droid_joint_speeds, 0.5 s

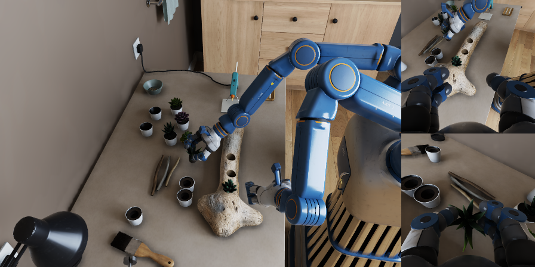R joints -1 81 3 65 149 16 -102, 723 14 88, 73 41 -55, 55 -83 10, 31, tips 0 -27 116, 15 26 117, -16 27 118. L joints -18 65 -76 114 95 96 -70, 454 249 221, 40 -69 -60, -88 -48 -3, 56, tips 0 40 116, 16 -38 117, -15 -39 117. Torso joints 220. Camera 495 864 1027, 16 -70 -69, -98 -18 -5

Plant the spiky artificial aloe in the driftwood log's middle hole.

[0.10, -0.43, 0.25, 0.54, -0.42, -0.10, 0.08, 0.87, 0.000, 0.002, -0.002, 0.001, -0.002, 0.000, 0.001, -0.003, -0.002, 0.00, 0.00, 0.00, 0.00, 0.00, 0.00, 0.00, 0.51, 0.000, 0.000, 0.000, 0.000, 0.000, 0.000, 0.000, 0.000, 0.000, 0.000]
